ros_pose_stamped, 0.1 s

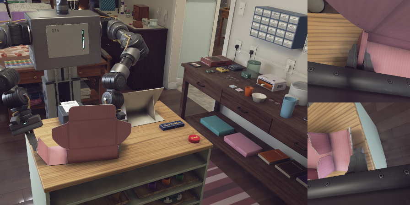R 614 -306 50, 40 20 -89, -12 -96 -27, 0. L 716 -3 28, 52 -12 -84, -23 -97 -1, 9. Base. Camera 1722 -447 771, -77 47 -43, 49 87 7
right_pose: {position: {x: 0.6140, y: -0.3063, z: 0.0504}, orientation: {x: -0.969, y: 0.089, z: -0.197, w: 0.120}}
right_gripper: {position: 0.0000}
left_pose: {position: {x: 0.7165, y: -0.0032, z: 0.0279}, orientation: {x: 0.954, y: -0.114, z: 0.277, w: 0.030}}
left_gripper: {position: 0.0092}
base: {forward: 0.0000, left: 0.0000, turn_left: 0.000}

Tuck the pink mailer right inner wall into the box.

right_pose: {position: {x: 0.6209, y: -0.2885, z: 0.0476}, orientation: {x: -0.967, y: 0.084, z: -0.196, w: 0.140}}
left_pose: {position: {x: 0.7177, y: -0.0038, z: 0.0151}, orientation: {x: 0.952, y: -0.113, z: 0.282, w: 0.032}}
left_gripper: {position: 0.0074}
base: {forward: 0.0001, left: 0.0000, turn_left: 0.001}
